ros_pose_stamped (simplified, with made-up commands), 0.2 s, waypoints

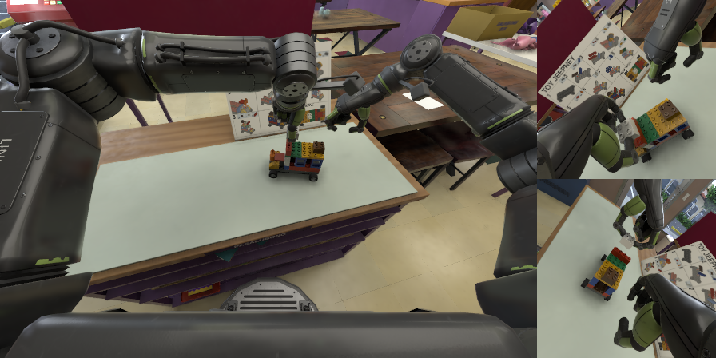R 538 -222 138, 0 0 -100, 16 99 0, 19, tips 17 23 106, 17 71 108, 6 43 74, -10 41 64, -22 39 58. L 491 -65 169, -3 1 -100, -99 11 3, 16, tips 17 -25 106, 17 -68 108, 6 -45 62, -10 -43 56, -22 -42 51. Base. Head 0 52. Camera 98 -3 476, 61 0 -79, 0 -100 0
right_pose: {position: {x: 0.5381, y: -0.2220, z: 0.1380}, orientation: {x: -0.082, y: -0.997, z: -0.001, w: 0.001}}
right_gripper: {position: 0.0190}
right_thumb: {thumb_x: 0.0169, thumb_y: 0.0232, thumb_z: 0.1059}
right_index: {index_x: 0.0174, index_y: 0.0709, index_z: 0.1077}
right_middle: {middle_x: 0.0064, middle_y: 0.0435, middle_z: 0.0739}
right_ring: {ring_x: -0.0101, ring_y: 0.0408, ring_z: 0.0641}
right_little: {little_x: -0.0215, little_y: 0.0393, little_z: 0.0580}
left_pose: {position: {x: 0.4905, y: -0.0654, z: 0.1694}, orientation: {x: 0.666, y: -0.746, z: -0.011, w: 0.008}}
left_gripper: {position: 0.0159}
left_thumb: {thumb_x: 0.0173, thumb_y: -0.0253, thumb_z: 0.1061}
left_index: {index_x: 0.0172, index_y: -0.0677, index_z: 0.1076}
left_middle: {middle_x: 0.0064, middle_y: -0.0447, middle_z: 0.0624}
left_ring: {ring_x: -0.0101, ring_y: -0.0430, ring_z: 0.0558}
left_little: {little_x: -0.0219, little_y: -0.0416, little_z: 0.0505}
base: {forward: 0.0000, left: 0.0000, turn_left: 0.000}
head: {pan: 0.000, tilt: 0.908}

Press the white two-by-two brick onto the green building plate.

right_pose: {position: {x: 0.5410, y: -0.2387, z: 0.1196}, orientation: {x: -0.081, y: -0.997, z: 0.003, w: 0.001}}
right_gripper: {position: 0.0194}
right_thumb: {thumb_x: 0.0170, thumb_y: 0.0226, thumb_z: 0.1059}
right_middle: {middle_x: 0.0065, middle_y: 0.0435, middle_z: 0.0740}
right_ring: {ring_x: -0.0101, ring_y: 0.0408, ring_z: 0.0655}
right_little: {little_x: -0.0217, little_y: 0.0394, little_z: 0.0590}
left_pose: {position: {x: 0.4996, y: -0.0982, z: 0.1532}, orientation: {x: 0.666, y: -0.746, z: -0.007, w: 0.007}}
left_gripper: {position: 0.0004}
left_thumb: {thumb_x: 0.0171, thumb_y: -0.0297, thumb_z: 0.1040}
left_index: {index_x: 0.0183, index_y: -0.0612, index_z: 0.1051}
left_middle: {middle_x: 0.0064, middle_y: -0.0447, middle_z: 0.0623}
left_ring: {ring_x: -0.0102, ring_y: -0.0433, ring_z: 0.0556}
left_little: {little_x: -0.0215, little_y: -0.0416, little_z: 0.0504}
base: {forward: -0.0001, left: 0.0000, turn_left: 0.000}
